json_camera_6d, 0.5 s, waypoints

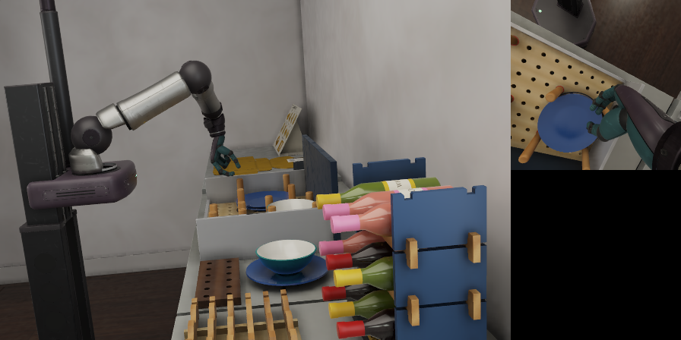R -78 -3 1993, 75 66 1, -64 73 26, 22, tips 15 28 124, 24 65 125, 6 65 125, -10 40 66, -21 40 59. Base. Camera 556, -8 -98 -19
{"arm": {"position": [-0.078, -0.003, 1.993], "rotation": [-0.168, 0.201, -0.965, -0.636, 0.726, 0.262], "gripper": 0.022, "thumb": [0.015, 0.028, 0.124], "index": [0.024, 0.065, 0.125], "middle": [0.006, 0.065, 0.125], "ring": [-0.010, 0.040, 0.066], "little": [-0.021, 0.040, 0.059]}, "base": [0.000, 0.000, 0.000]}

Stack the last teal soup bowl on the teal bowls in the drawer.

{"arm": {"position": [-0.057, 0.033, 1.796], "rotation": [-0.279, 0.204, -0.938, -0.626, 0.702, 0.339], "gripper": 0.022, "thumb": [0.015, 0.028, 0.124], "index": [0.024, 0.066, 0.125], "middle": [0.006, 0.066, 0.125], "ring": [-0.010, 0.040, 0.066], "little": [-0.021, 0.040, 0.059]}, "base": [0.000, 0.000, 0.000]}
